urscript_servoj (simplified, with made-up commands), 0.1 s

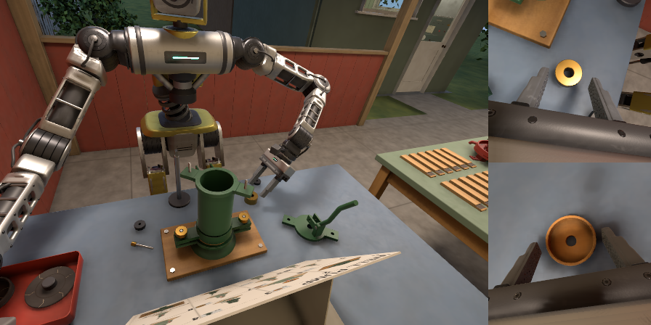R joints 40 29 -14 51 25 -50 9, 647 -448 25, 62 -17 -77, -27 -96 0, 88. L joints 24 69 -53 118 90 -46 -51, 338 177 51, 11 -63 -77, -99 -16 0, 58. Torso joints 400. Base. Camera 846 -137 570, -73 36 -58, 37 92 11
right: servoj([0.7023, 0.5052, -0.2463, 0.8834, 0.4400, -0.8717, 0.1644])
right: rq_move(52)
left: servoj([0.4116, 1.2100, -0.9200, 2.0670, 1.5746, -0.8099, -0.8870])
left: rq_move(121)
set_torso([0.400])
set_base([0.000, 0.000, 0.0000])

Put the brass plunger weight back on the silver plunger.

right: servoj([0.7399, 0.4860, -0.2532, 0.7928, 0.4451, -0.8226, 0.1329])
set_base([0.000, 0.000, -0.0001])
